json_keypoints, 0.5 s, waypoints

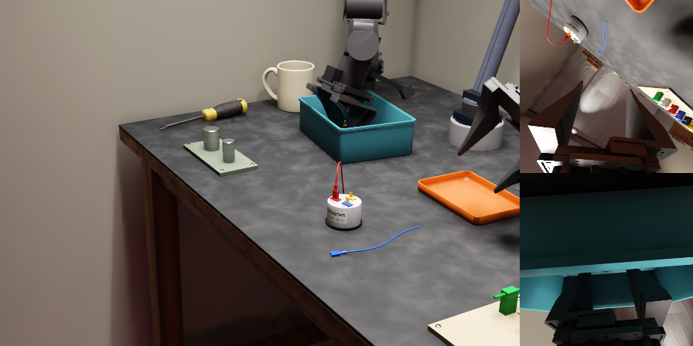R 218 -118 18, 39 -1 -92, 1 100 -1, 57. L 281 315 116, 84 -14 -52, -12 89 -44, 75. Camera 1082 1132 569, -44 -81 -39, -88 48 0
{"right": {"points": [171.4, -116.0, 128.3, 218.2, -156.0, 18.3, 218.6, -79.1, 17.4]}, "left": {"points": [180.5, 331.8, 178.5, 275.6, 357.2, 95.0, 287.1, 272.4, 136.4]}}

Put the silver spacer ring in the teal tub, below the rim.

{"right": {"points": [163.9, -117.1, 198.7, 215.4, -155.0, 90.2, 215.6, -78.3, 90.6]}}
